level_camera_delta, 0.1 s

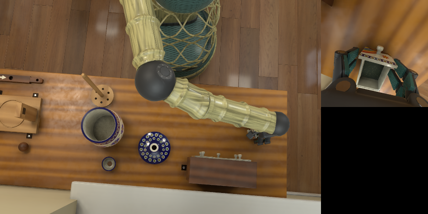R 419 1264 119, 4 100 1, -17 0 99, 88. Base. Camera 1291, 0 99 17, 100 0 0

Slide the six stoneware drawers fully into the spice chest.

R485499498503500483500 B500500500
